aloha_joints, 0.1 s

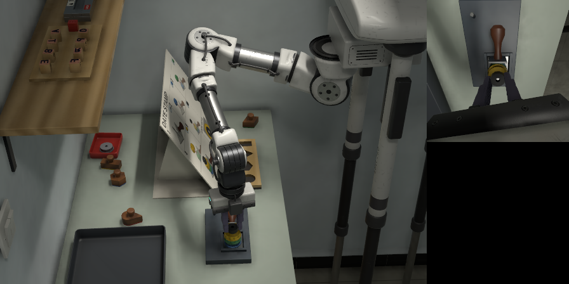R joints 19 104 -105 126 93 -70 4, 535 256 83, -1 1 -100, -99 -17 0, 26. Torso joints 670. Base. Camera 638 1568 1351, -4 -80 -60, -100 7 -3
[0.336, 1.811, -1.829, 2.191, 1.627, -1.214, 0.073, 0.24, 0.670, 0.000, 0.000, 0.000]

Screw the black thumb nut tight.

[0.335, 1.821, -1.834, 2.189, 1.639, -1.202, 0.555, 0.14, 0.668, 0.000, 0.000, 0.000]
